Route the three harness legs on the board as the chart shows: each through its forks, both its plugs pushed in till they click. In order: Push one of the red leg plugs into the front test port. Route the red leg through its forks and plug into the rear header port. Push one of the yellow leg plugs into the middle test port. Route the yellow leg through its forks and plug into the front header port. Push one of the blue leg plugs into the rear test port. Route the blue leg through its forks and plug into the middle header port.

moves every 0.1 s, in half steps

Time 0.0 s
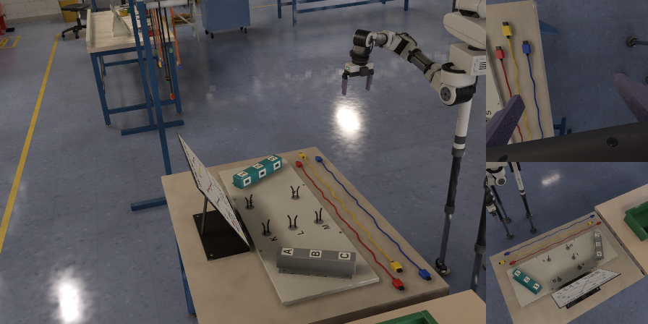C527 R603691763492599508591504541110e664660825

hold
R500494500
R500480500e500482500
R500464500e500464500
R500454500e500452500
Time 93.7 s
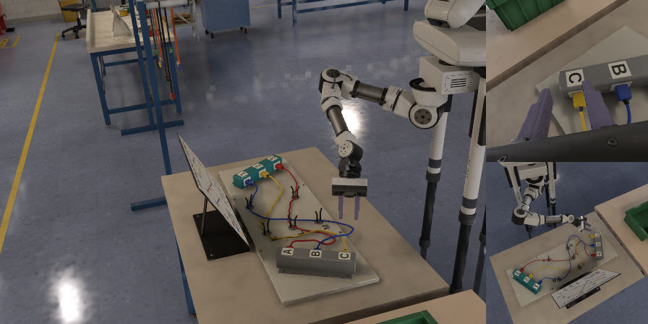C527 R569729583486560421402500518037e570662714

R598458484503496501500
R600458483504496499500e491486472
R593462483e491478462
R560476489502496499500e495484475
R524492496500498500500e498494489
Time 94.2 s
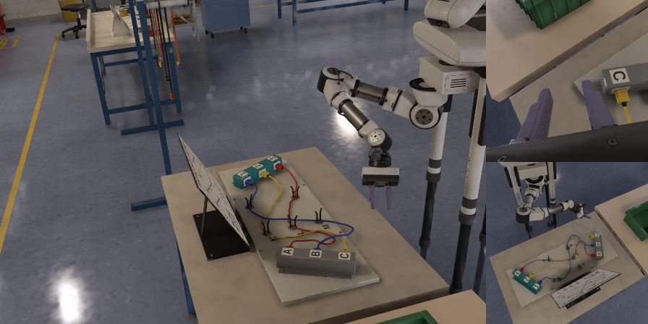C527 R591719579488562422401500515037e569658707

hold
hold
hold
hold
hold
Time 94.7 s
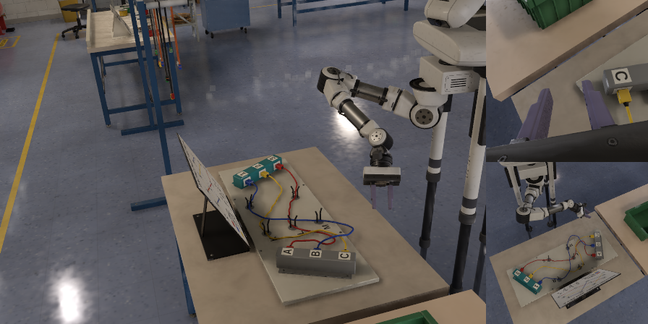C527 R591719579488561422401500515037e569658707

hold
hold
hold
hold
hold
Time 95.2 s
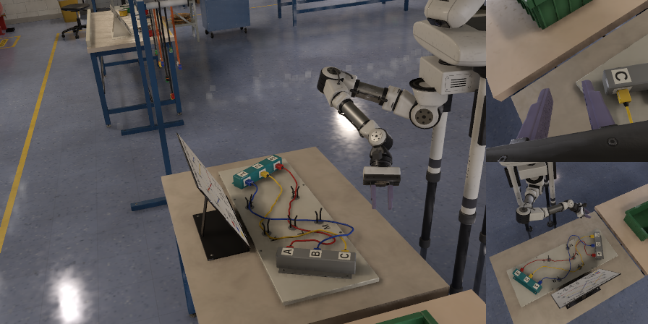C527 R591719579488561422401500515037e569658707

done
